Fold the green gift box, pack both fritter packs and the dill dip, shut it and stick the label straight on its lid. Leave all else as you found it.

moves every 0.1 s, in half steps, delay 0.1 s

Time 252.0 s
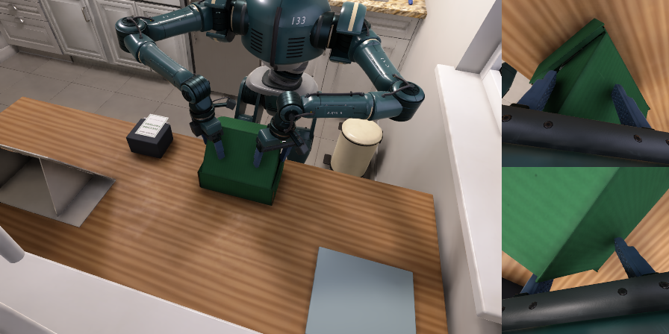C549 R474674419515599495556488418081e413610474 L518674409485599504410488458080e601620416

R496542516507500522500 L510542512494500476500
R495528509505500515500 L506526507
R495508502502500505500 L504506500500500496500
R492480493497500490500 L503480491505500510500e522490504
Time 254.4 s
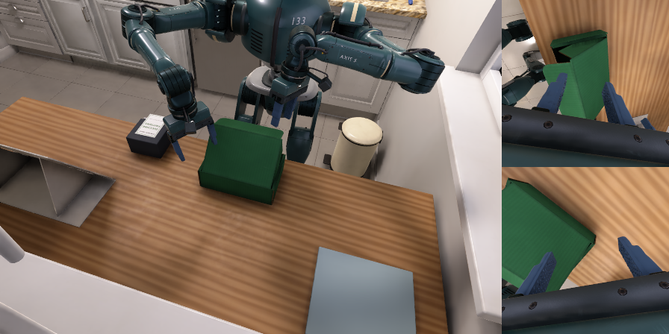C549 R468655398517598496413513452090e422598467 L523639416487599488439483423056e604600417

R551544472511574493500 L465510513496478500500
R550548474510570495500 L463514514496478500500
R545552476510566495500 L461514513495478502500
R533560485508550496500 L462514511495480502500
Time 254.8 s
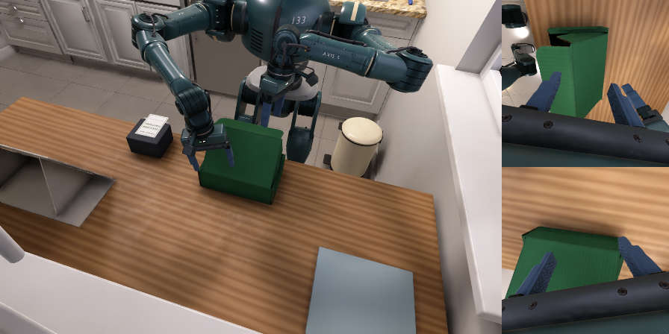C549 R479665392519598495402519503090e430601460 L516641419490598483452480414068e595598415

R524570492505536498500 L462514511495480502500
R513580499503518497500 L462514511495478502500
R507586505501506498500 L464514512495480502500
R502572505 L469512510497484501500
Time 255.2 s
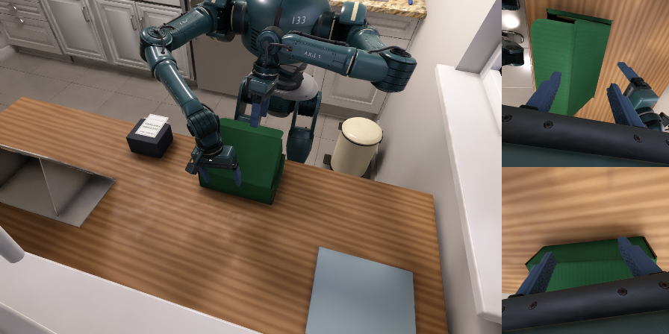C549 R483681391520598495406521526090e434608457 L508644421492597477467476409068e585598414

R502552505 L478508507497488501500
R501528503 L488504504
hold
L500500500500500500500
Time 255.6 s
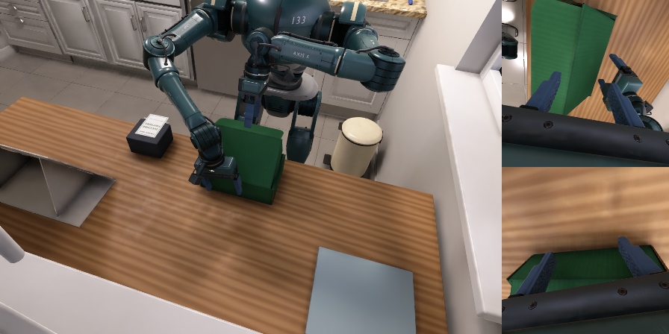C549 R484690392520598495406521526090e435615456 L504645423493597475474474407068e579598414

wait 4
R498500499
hold
hold
hold
R502500507 L502510507e502496501
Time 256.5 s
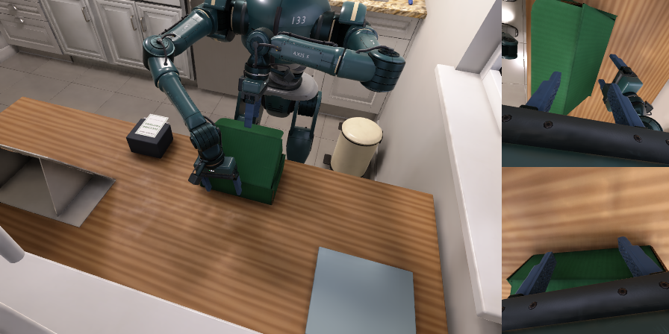C549 R483690392520598495406521526090e435615456 L504645423493597475474474407068e579598414

R502502511 L505522515
R504504518500502500500 L508536524
R506504524 L508546531500502500500
R504504523500502500500 L508550531
